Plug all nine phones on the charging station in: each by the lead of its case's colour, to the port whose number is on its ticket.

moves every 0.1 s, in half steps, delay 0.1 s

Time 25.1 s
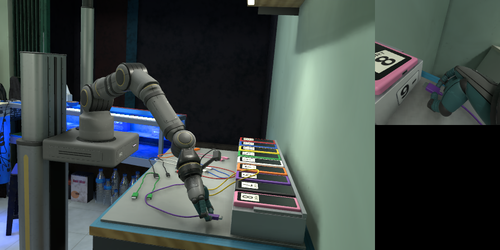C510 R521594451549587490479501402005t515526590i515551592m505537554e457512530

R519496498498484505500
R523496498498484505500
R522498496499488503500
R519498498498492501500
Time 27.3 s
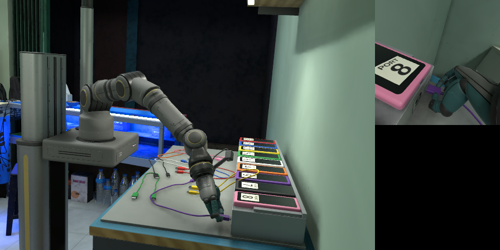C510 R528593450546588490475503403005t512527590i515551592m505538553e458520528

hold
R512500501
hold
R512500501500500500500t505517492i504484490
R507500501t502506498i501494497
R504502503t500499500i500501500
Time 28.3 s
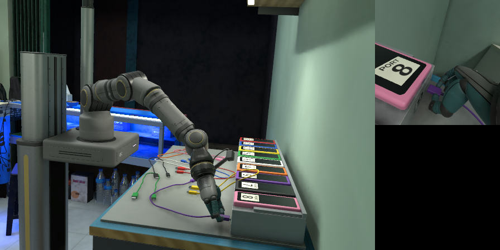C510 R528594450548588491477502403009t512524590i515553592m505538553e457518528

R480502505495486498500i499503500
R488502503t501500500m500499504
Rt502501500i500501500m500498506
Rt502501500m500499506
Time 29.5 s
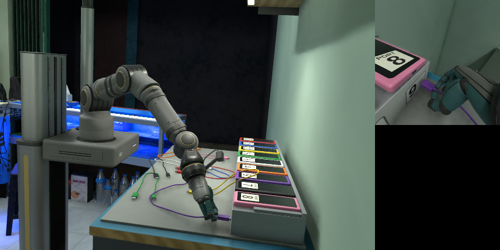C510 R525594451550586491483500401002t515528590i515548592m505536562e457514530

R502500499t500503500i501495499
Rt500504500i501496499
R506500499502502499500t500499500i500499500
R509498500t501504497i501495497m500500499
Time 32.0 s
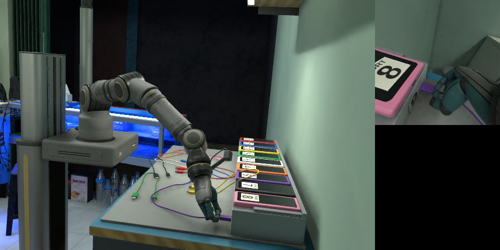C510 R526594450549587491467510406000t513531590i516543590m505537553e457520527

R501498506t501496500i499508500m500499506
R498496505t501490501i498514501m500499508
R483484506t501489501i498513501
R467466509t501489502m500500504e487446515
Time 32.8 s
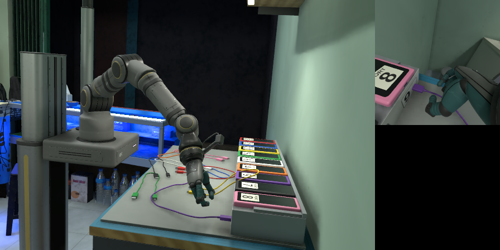C510 R520580460550586490466509406014t514521591i514558592m506536563e452501534

R511464625499508503500
R514484633499510503500
R514496637498510501500
R515500639498510501500
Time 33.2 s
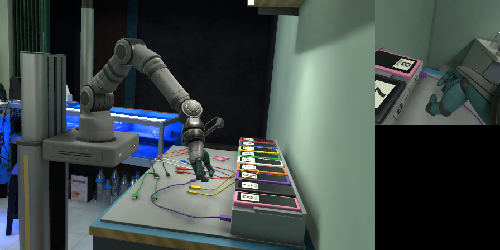C510 R521577480549586487461508408013t514521591i514558591m506536563e454490547

R515500639498508501500
R517500638499508503500
R516502636499508503500
R514502637499510503500
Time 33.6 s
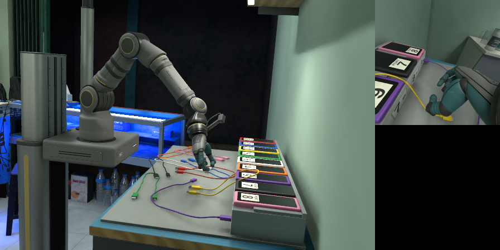C510 R524577507547586483456506411013t514521591i514558591m506536563e455485558

R514500637498510501500
R514500637498510501500
R516500636498510501500
R515500634499510503500
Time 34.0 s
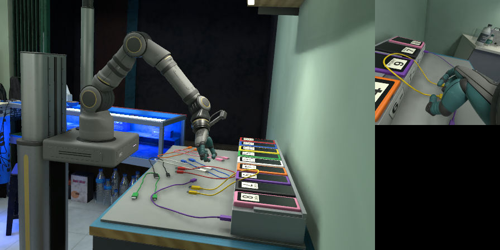C510 R526577528546586479451505413013t514521591i514558591m506536563e457485566

R515500634499508503500
R515500634499508503500
R515500634498508501500
R515502634498510501500
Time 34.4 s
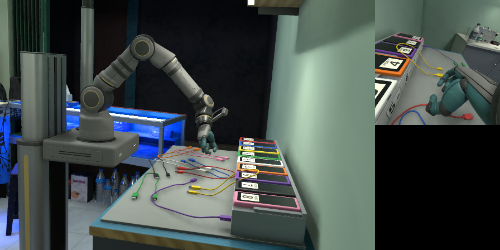C510 R529577552544586476446503416013t514521591i514558591m506536563e461487574

R515500634498510501500
R515500634498510501500
R515500634499508503500
R515502634499508503500
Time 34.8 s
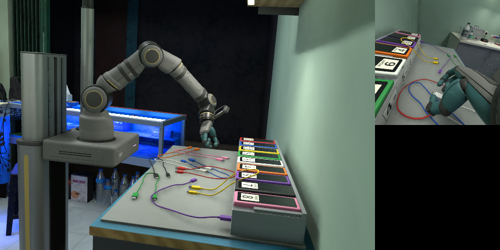C510 R531577577542586472441502419013t514521591i514558591m506536563e467494583

R514504633498508501500
R514512631498508501500
R513536620498506501500
R512558605500504500500
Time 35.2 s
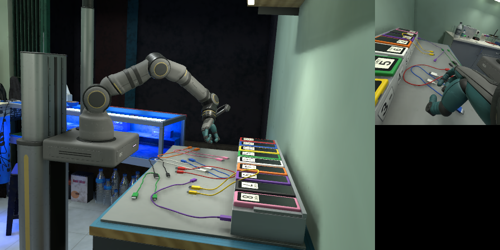C510 R534579600539586469437500422013t514521591i514558591m506536563e473506595

R508568578500502500500
R505560553
R503538525
R502518508
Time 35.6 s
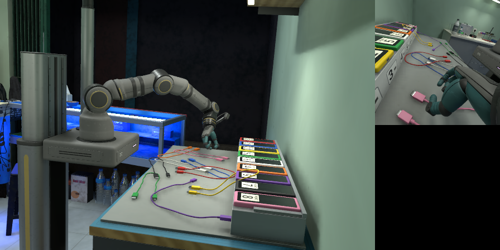C510 R535590611538587468436499423013t514521591i514558591m506536563e475520604

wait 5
R501498497
hold
R500498496
R500498496
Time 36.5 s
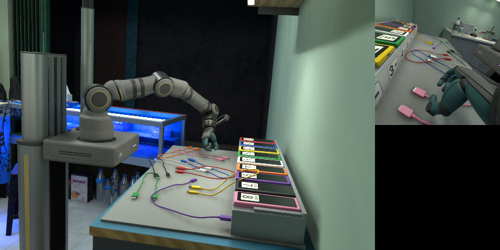C510 R535590612539586468437500423013t514521591i514558591m506536563e475521604

hold
hold
R516516483505490497500
R530536470508480494500
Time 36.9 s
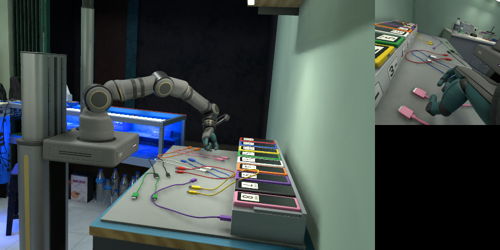C510 R536591611540587469438501422013t514521591i514558591m506536563e475520603

R532548469508480494500
R521546479505486497500
R511530490
R505514496502496499500
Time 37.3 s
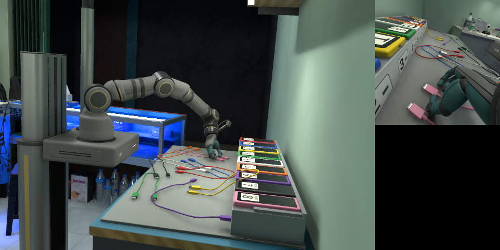C510 R540599607544587476445505416013t514521591i514558591m506536563e477521600

hold
Ri500500501
R499500498500500500500
hold
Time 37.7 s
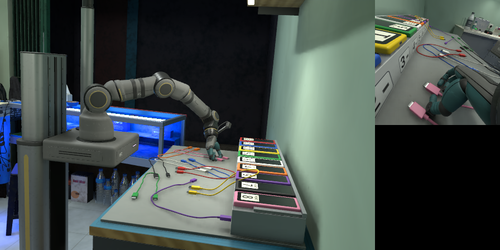C510 R540599607545586477446505416013t514521591i514558591m506536563e477521600

hold
hold
Rt500501500i500499501
Rt500505500i500495501
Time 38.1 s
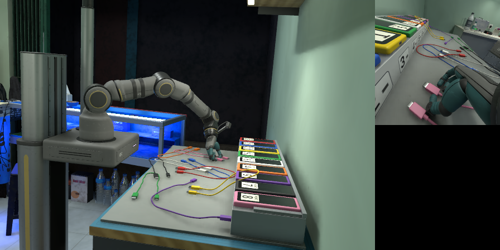C510 R540599607545586477446505416013t514521591i514557591m506536563e477521600

hold
R502502499i500495500
Ri501494500
Rt500501500
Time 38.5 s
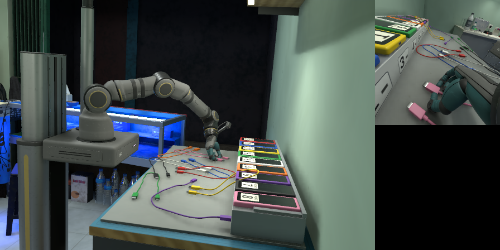C510 R540599607544586477446505416006t514526591i515553592m506536563e477521600

Rt500498499i500499499
Rt500501498i500497498m500500499
Rt501505497i501495497m500500497
Rt501507497i501494497
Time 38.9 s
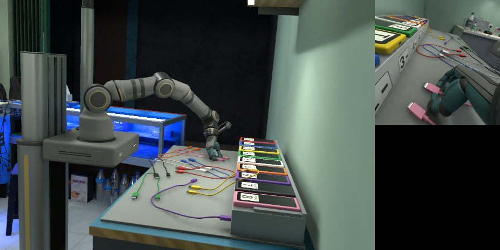C510 R540599607544587477446505416005t514526590i515551591m506536561e477521600

Rm500500497
R500484496t501506498i501493497m500500497
R499462494
R496434478t500505499i501494498m500500497e487442486
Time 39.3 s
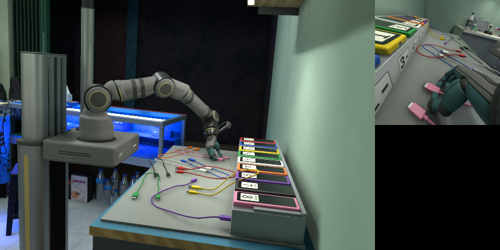C510 R540597607545587477446505416005t515526590i515551591m506536558e476519600

R492412460500498500500t500502500i501497499
R487414431500496500500m500500497
R481430405498494501500t500502499m500501498
R479458386498492501500
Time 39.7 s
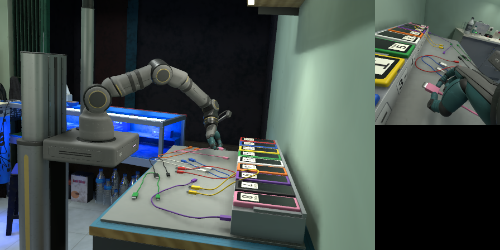C510 R539583597545586478448506415005t515526590i516551592m506537554e472504593

R476478376498490501500
R474492371498490501500t500504499i500496499
R473498369498490501500m500500501
R474498371498490501500
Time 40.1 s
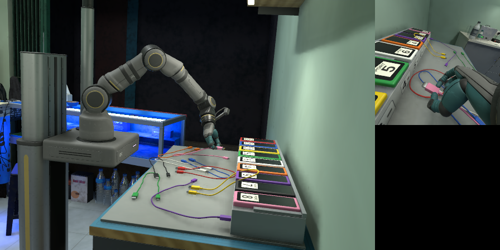C510 R534580575547586480454504411005t514526590i515550592m506537554e466493582

R474500371499490503500
R475500372499492503500
R474500371498492501500
R475498372498490501500
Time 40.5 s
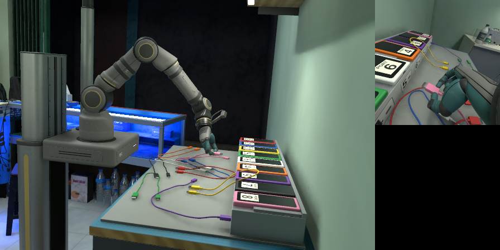C510 R530580552547587482459503409005t514526590i515550592m506537555e461487574

R474498371498490501500
R474500371498490501500
R474500371500490500500
R475500372500490500500
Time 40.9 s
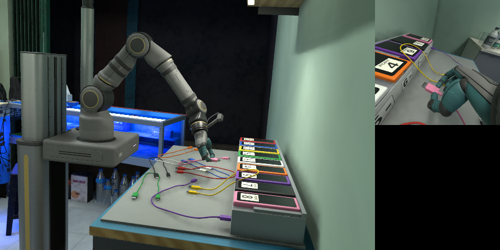C510 R526581530547587484465503406005t514526590i515550592m506537555e456484567

R475498372498490501500
R475498372497490499500
R474500371497490499500
R474500371498490501500t501504499i501496498
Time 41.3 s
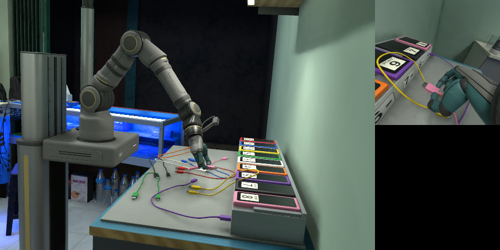C510 R521580504548587487471502404005t514526590i515550592m506537555e454484560

R474500371498490501500t501505498m500500499
R476512374498490501500i501495497
R476526381499490498500t501506498i501494497m500500498
R494548399500492500500t501507497i501493497
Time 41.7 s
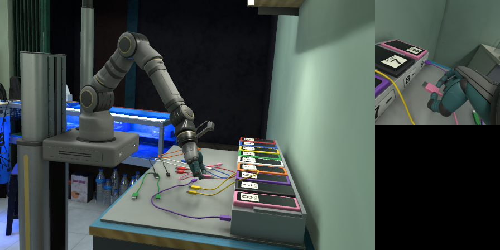C510 R517582485549587489477501403005t515526591i515550592m506537554e454488551

R518564423t501508496i501493496
R543562451
R552546473497498499500m500501500
R543522488
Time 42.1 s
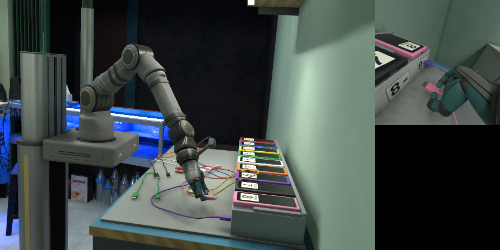C510 R522593474549587491479501402005t515526590i515550592m506537553e461499544

Rt500508497
Rt500506497i501494497
Rt500504498i501496498
Rt500503499m500499501
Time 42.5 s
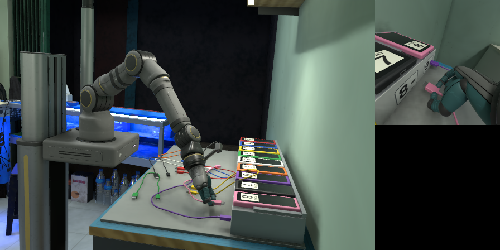C510 R525594473549587490480500402006t515526590i515550592m506538553e462501543

hold
R508500498501496502500t500504499
R517498499501490506500i500497499m500500501
R525498497500486509500
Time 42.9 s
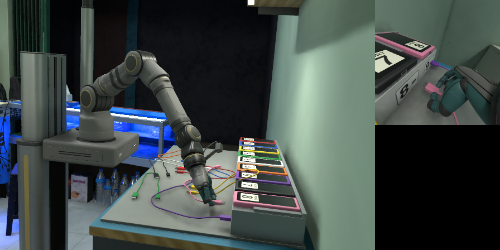C510 R526594473548587491482500402006t515525591i515550592m506537554e462502542

R525498497500486509500
R521498497
R514498498499496503500
R511500499
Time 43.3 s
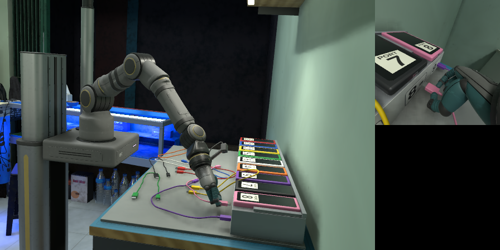C510 R530594473545589494488500401006t515526591i515550592m506537555e461504540

R510500498
R508500498
hold
Rt501504498i501496498
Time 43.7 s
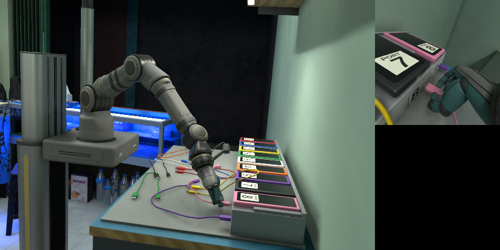C510 R531594473545589494488499401005t514526591i515550592m506537555e462505540

Rt501505498i501495497m500500499
Rt501506498i501494497
Rt501507497
Ri501493497m500500499
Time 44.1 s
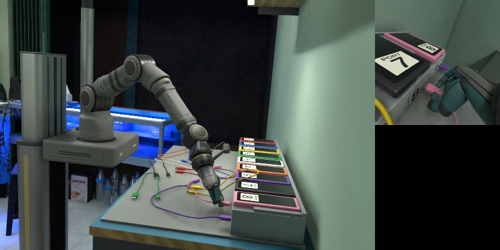C510 R531594473545589494488499401005t514526590i515550592m506537554e462505540

Rt501508497
Ri501492496
hold
hold
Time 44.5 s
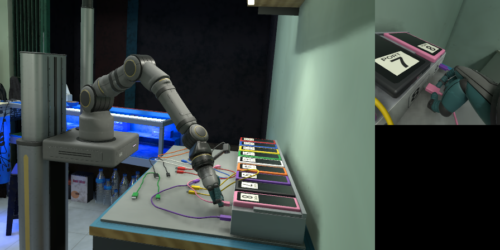C510 R531594473545589494488499401005t514526590i515550592m506537553e462505540

hold
hold
hold
Rt502510496i502490495
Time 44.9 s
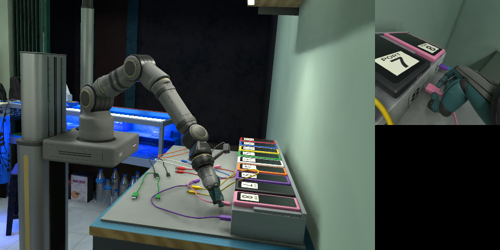C510 R531594473545589494488499401005t514526590i515550592m506537553e462505540

R504498500500502500500t503517491i504484490m500500501
R506498499500506500500t504522487i505480486
R509498500500510500500
R511500499502514499500t503523486i505480485m500500499
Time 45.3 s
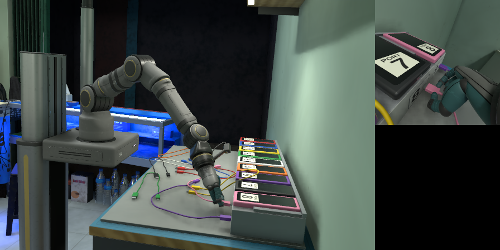C510 R531593472544589492485499401005t515526591i515550592m506537554e462505540

R513500500504516498500
R515500499506516499500
R515500499506516499500
R513500500
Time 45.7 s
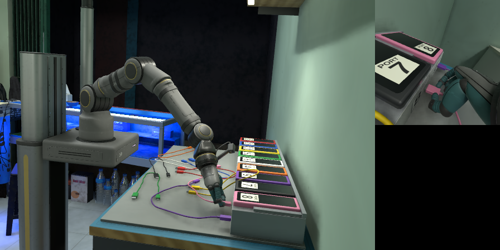C510 R532593472544589491475502403005t512526590i515550592m506537553e463507539

hold
hold
R507500501502500499500t506518490i504483489
R504500503t502506497i501494497
